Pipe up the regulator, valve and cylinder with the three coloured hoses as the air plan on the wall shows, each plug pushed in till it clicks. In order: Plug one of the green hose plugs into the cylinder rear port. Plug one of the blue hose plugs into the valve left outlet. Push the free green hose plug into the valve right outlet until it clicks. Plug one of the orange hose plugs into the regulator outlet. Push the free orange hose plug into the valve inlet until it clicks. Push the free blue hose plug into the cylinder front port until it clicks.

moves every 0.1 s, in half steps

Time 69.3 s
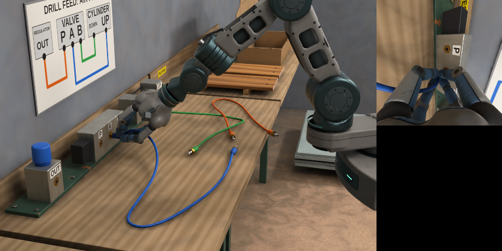C520 R455627588428566521475447581003t500487657i510500658m500510657r487500658e556538571

R484498507t500504498i493500496m500494496r508500496
R498500500t500497499i502500498m500503498r499500498
R500500500t500489500i512500499m500513500r490500499
Rt500487501i515500500m500516501r487500500
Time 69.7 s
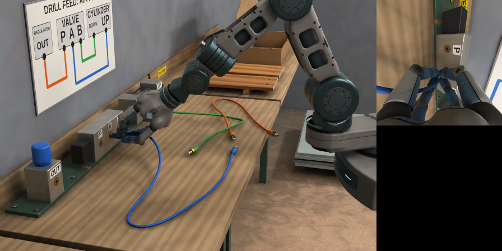C520 R456627588427564522477446581012t500482657i514500657m500514656r484500657e557537570

R498500500t500489501r488500500
R500500496t500495500r494500500
R500500494t500499500r498500500
Rt500501500
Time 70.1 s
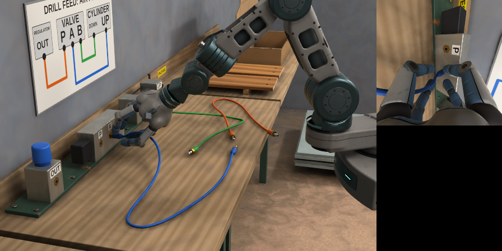C520 R455627588427564522477446581035t500473657i526500657m500526658r474500657e557538570

hold
hold
R504500500
R506498500
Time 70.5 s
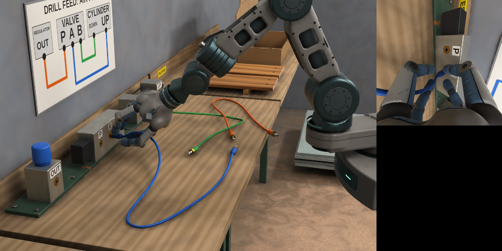C520 R456627587427564522477446581034t500474658i526500657m500527658r474500657e557537570

R506492500
R510486499
R520472497500492500500
R532460496500482500500
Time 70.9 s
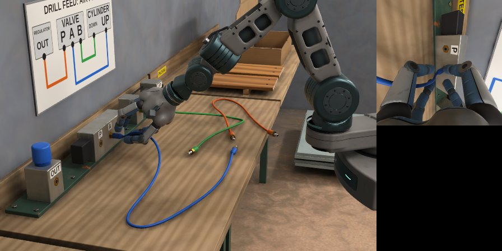C520 R458624587426564520475446580034t500474658i526500657m500527658r474500657e561535571

R542460501500468500500
R548466503500454500500
R551474511500446500500
R555480516500444502500
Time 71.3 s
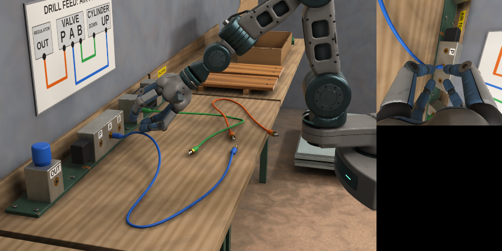C520 R468617587423564498453445569034t500474658i526500657m500527658r474500657e575531582

R557486518498444502500
R557490520498444500500
R555496524498444500500
R554500526498444502500
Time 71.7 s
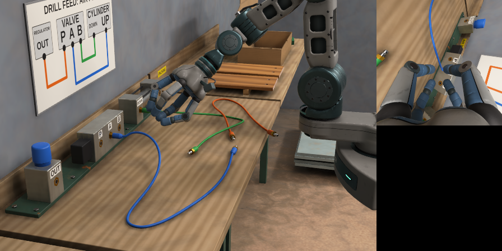C520 R479614590428564472432445549034t500474658i526500657m500527658r474500657e580531598

R552504530498444502500
R550510529498444500500
R540514525498444500500
R529518520496446500500
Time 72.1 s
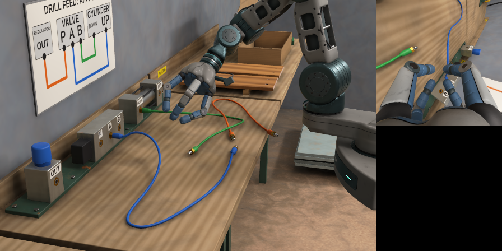C520 R490616595444563446419445519034t500474658i526500657m500527658r474500657e574534616

R515518513498458500500
R507514509498474500500
R504506500
hold
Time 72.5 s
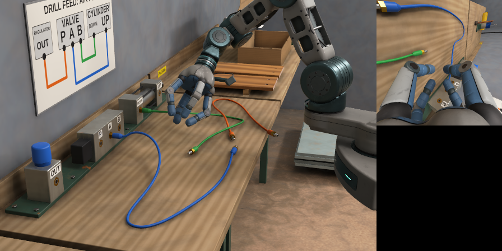C520 R494619597461562432417445498034t500474658i526500657m500527658r474500657e567539625

hold
R522520475502496500500
R541542455504492498500
R539562456506492498500
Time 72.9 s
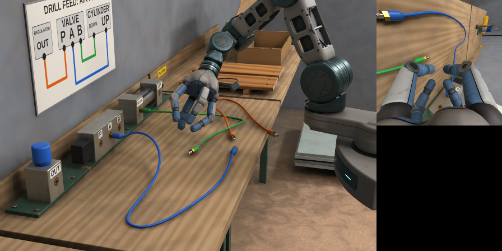C520 R498623592463563432417445495034t500474658i526500657m500527658r474500657e568538624

R524572476506492496500
R511558489
R502532496
R502514498502500500500
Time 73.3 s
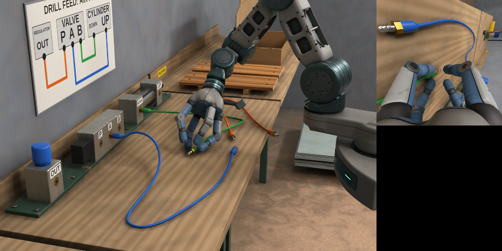C520 R501635588466565432416446490034t500474658i526500657m500527658r474500657e563540625

R500508500
hold
hold
R500504500t500505500i494500500m500493499r505500500
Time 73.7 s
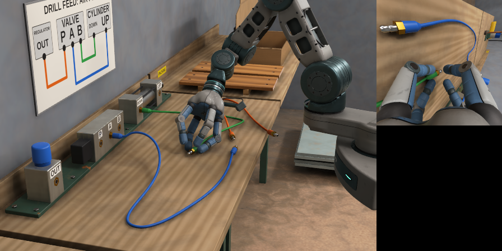C520 R501636588466565432416446490033t500474657i526500657m500527658r474500657e563540625

Rt500511500i488500500m500488499r511500500
R498504500t500506498i490500496m500490496r509500497
R498502500t500516490i475500484m500474484r526500484
R500502500t500518488i475500482m500474482r529500481
